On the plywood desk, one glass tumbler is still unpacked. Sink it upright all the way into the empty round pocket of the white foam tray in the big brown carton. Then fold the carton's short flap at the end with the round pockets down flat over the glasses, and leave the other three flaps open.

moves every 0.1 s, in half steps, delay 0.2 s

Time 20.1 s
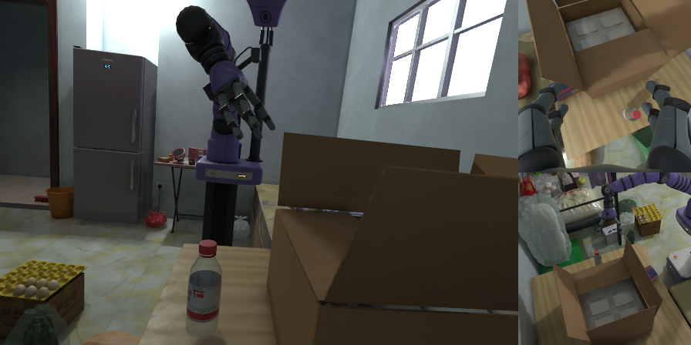C509 R498503396559579482472499404121t518431646i518568647m482568647r482432647e464449490

R496494512
R499498504
hold
hold
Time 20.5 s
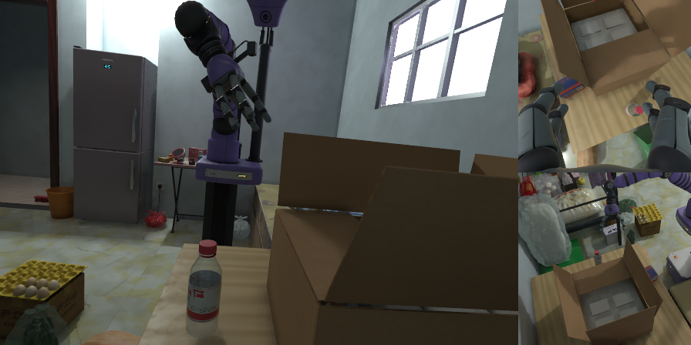C509 R496499402559579483472500404120t518432647i518568647m482568647r482432647e463442495

hold
hold
hold
hold
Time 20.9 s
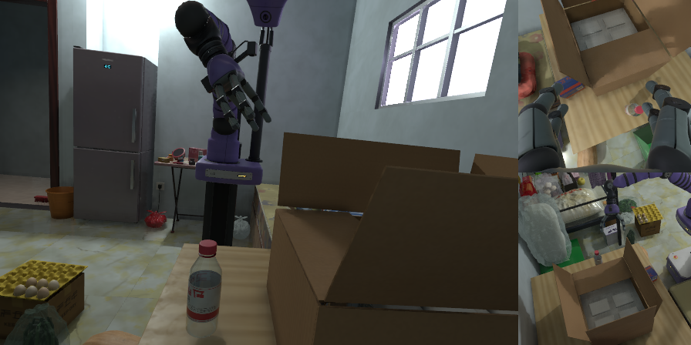C509 R496499402559579483472500404120t518432647i518568647m482568647r482432647e463442495

hold
hold
hold
hold
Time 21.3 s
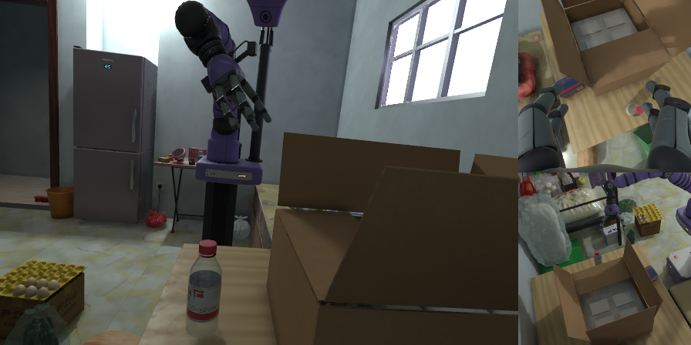C509 R496499402559579483472500404120t518432647i518568647m482568647r482432647e463442495

done
